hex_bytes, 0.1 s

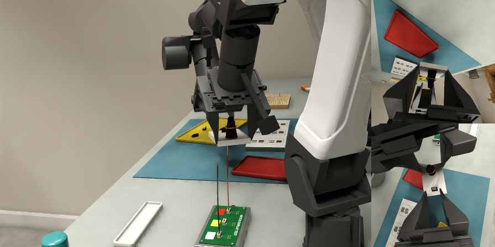R 57 206 777, 10 77 -64, -99 0 -16, 30. L 67 227 698, -10 86 50, -99 -3 -14, 59. Camera 298, -2 27 96, 100 8 0

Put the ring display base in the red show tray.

7FE7FF7FB7FD7FB7F48EF800800800800800800589
